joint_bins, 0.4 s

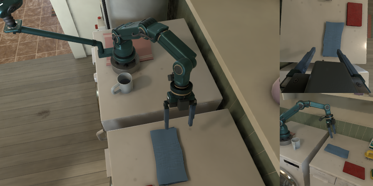R joints -29 46 53 -14 63 36, 435 139 135, 38 -4 -92, -4 -100 2, 76. Camera 699 -34 810, -53 8 -84, 19 98 -3

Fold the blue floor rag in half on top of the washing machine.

128 125 132 130 127 129 242
